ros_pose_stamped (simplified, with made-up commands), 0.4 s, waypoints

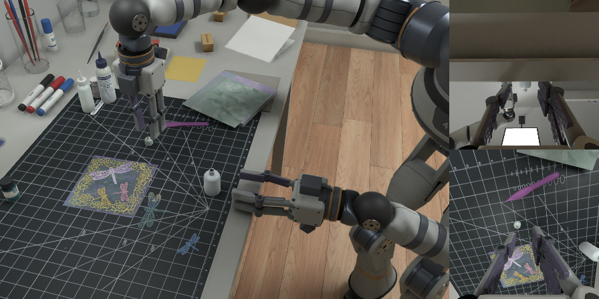R 559 -378 69, -1 3 -100, -47 88 3, 30. L 484 -154 27, 63 -78 0, 78 63 0, 52. Camera 856 292 648, -44 -60 -67, -81 59 0
right_pose: {position: {x: 0.5592, y: -0.3784, z: 0.0693}, orientation: {x: -0.245, y: 0.969, z: 0.016, w: 0.001}}
right_gripper: {position: 0.0304}
left_pose: {position: {x: 0.4836, y: -0.1542, z: 0.0270}, orientation: {x: 0.305, y: 0.638, z: -0.304, w: 0.638}}
left_gripper: {position: 0.0520}

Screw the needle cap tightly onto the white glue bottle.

right_pose: {position: {x: 0.5583, y: -0.3964, z: 0.0638}, orientation: {x: -0.361, y: 0.932, z: 0.000, w: 0.008}}
left_pose: {position: {x: 0.4836, y: -0.1543, z: 0.0270}, orientation: {x: 0.306, y: 0.639, z: -0.304, w: 0.637}}
